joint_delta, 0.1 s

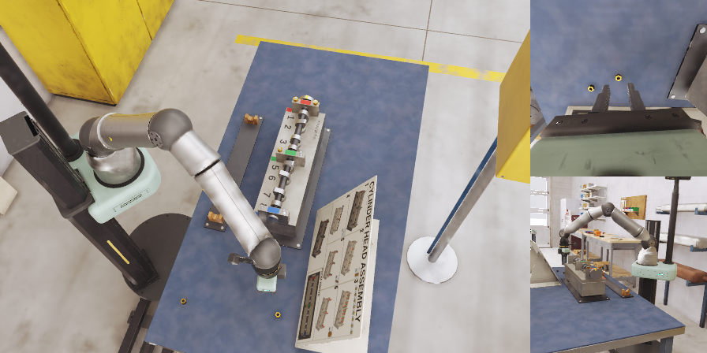R joints 59 50 -21 80 20 54 -46, 227 -587 69, 0 0 -100, 64 77 0, 31. Torso joints 575. Base. Camera 64 -971 1347, 23 46 -86, 83 -55 -7

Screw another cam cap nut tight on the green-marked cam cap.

R505520507499505480497500 B500500500
